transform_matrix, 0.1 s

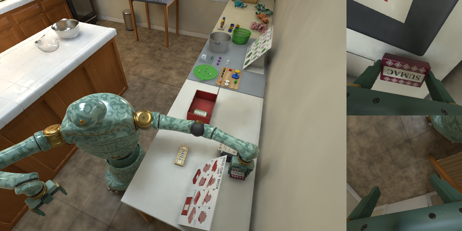R 439 -245 121, 14 0 -99, -70 71 -10, 101. L 471 717 31, 18 -8 -98, 42 91 0, 84. Base. Camera 749 282 1030, -61 13 -78, 21 98 -1
right matrix: -0.699 -0.701 0.140 0.439 -0.708 0.706 0.000 -0.245 -0.099 -0.099 -0.990 0.121; gripper: 0.101
left matrix: -0.889 0.421 0.178 0.471 0.413 0.907 -0.085 0.717 -0.197 -0.002 -0.980 0.031; gripper: 0.084
base: 0.000 0.000 0.000

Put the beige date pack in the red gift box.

right matrix: -0.699 -0.701 0.140 0.439 -0.708 0.706 0.001 -0.245 -0.099 -0.099 -0.990 0.121
left matrix: -0.889 0.421 0.179 0.464 0.412 0.907 -0.085 0.715 -0.198 -0.002 -0.980 0.056; gripper: 0.065
